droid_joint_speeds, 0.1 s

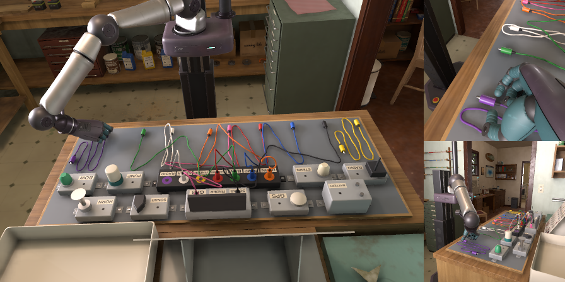R joints 48 88 15 33 -7 104 -118, 411 -347 940, -53 -4 -85, 1 100 -5, 12, tips 17 28 106, 18 66 108, 7 44 74, -10 40 66, -21 39 60. Torso joints 863. Base. Camera 1314 123 1708, -73 -4 -68, 0 100 -6

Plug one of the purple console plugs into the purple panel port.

[0.03, -0.09, 0.00, 0.26, 0.00, -0.17, 0.02, 0.87, 0.000, 0.000, 0.000, 0.000, 0.000, 0.000, 0.000, 0.000, 0.000, 0.000, 0.000, 0.000, 0.000, 0.000, 0.000, 0.000, 0.000, 0.000, 0.00]
